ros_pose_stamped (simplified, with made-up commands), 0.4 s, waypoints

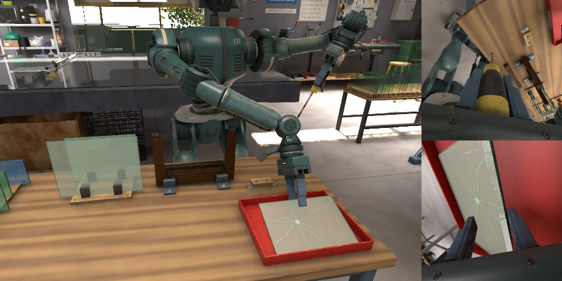R 637 40 824, 53 -7 -85, -84 12 -53, 45. L 362 275 1083, -9 -39 -91, 62 -74 25, 29. Base. Camera 1137 -380 1279, -87 29 -41, 31 95 1
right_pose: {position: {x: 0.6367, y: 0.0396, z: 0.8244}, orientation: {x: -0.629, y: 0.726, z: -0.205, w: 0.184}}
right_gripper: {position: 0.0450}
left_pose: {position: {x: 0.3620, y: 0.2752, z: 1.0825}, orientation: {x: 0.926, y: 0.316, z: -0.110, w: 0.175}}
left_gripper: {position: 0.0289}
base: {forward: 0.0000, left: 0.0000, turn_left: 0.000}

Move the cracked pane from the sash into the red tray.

right_pose: {position: {x: 0.6293, y: 0.0407, z: 0.7984}, orientation: {x: -0.629, y: 0.727, z: -0.205, w: 0.184}}
right_gripper: {position: 0.0447}
left_pose: {position: {x: 0.3619, y: 0.2751, z: 1.0829}, orientation: {x: 0.926, y: 0.316, z: -0.110, w: 0.175}}
left_gripper: {position: 0.0012}
base: {forward: -0.0001, left: -0.0001, turn_left: 0.000}
